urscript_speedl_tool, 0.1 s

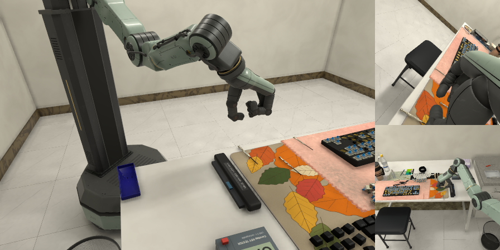R 152 314 573, 0 100 0, 94 0 35, 7, tips 22 37 128, 24 73 130, 8 52 89, -13 48 80. Camera 432, -2 49 87, 100 4 0

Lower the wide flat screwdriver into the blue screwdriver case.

speedl(in_tool([-0.004, -0.006, 0.099, 0.00, 0.00, 0.00]), a=5)
rq_move(242)
set_thumb([0.000, 0.000, 0.000])
set_index([0.000, 0.000, 0.000])
set_middle([0.000, 0.000, 0.000])
set_ring([0.000, 0.000, 0.000])
